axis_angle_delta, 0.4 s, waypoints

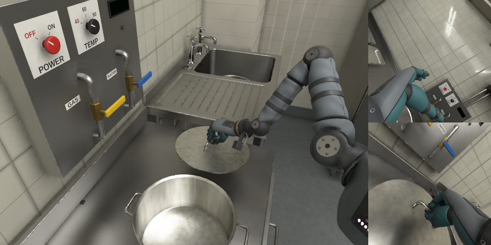R 180 -559 143, 10 -36 -93, 47 -81 36, 0, tips 15 44 123, 20 54 125, 4 50 125, -12 55 121, -28 49 109. L 303 56 586, 13 -98 17, -99 -14 -3, 96, tips 15 12 123, 21 -106 124, 4 -106 125, -13 -107 122, -28 -104 102. Camera 603 98 794, -34 -74 -59, -91 42 0

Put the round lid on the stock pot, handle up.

right position: 0.0 0.0 0.1; rotation: -0.59 -0.69 0.42 0.1; thumb: 0.1 1.7 -0.7; index: 0.0 -1.2 -0.5; middle: 0.1 -0.5 -0.3; ring: 0.0 -0.2 -0.1; little: 0.0 0.1 0.1
left position: 0.0 0.0 0.0; rotation: -0.83 -0.48 -0.28 0.1
